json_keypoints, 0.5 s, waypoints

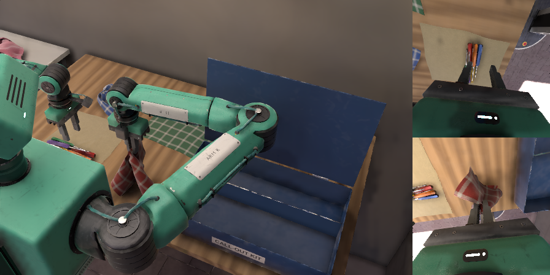R 426 -5 178, 1 0 -100, 1 -100 0, 9. L 416 225 162, 0 0 -100, -100 0 0, 42. Base. Camera -251 -568 1041, 65 30 -69, 43 -90 1
{"right": {"points": [425.7, -5.2, 298.4, 426.3, 9.5, 178.4, 426.6, -19.4, 178.4]}, "left": {"points": [415.4, 226.0, 281.6, 384.7, 225.3, 161.5, 446.9, 225.6, 161.8]}, "base": [0.0, 0.0, 0.000]}

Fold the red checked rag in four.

{"right": {"points": [419.7, -23.1, 350.5, 420.9, -10.9, 230.6, 421.1, -35.2, 230.5]}, "left": {"points": [415.1, 226.9, 281.9, 384.4, 226.2, 161.8, 446.7, 226.4, 162.0]}, "base": [0.0, 0.1, 0.000]}
